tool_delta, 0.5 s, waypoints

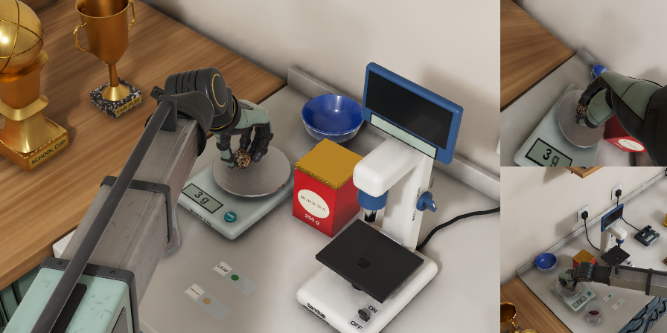R -22 930 1015, 1 100 0, 61 0 79, 22, tips 15 27 124, 21 64 126, 4 65 125, -12 58 122. Camera 996, 0 69 73, 100 0 0

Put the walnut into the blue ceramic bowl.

R461664477500500508485t501513496i499491498m500495498r500500500
